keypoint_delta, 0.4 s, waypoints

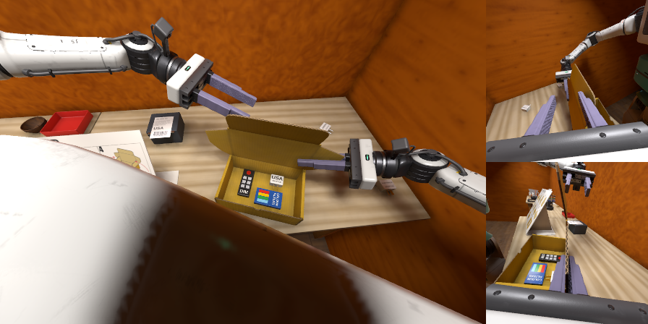R 175 400 263, -90 34 28, 30 -1 96, 7. L 10 257 317, 90 33 -28, -30 0 -95, 52. Base. Head 24 57. Camera 1343, 0 84 54, 100 0 0

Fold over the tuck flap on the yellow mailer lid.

R501499501502500507499500495 L499557496505502518494502479 B500500500
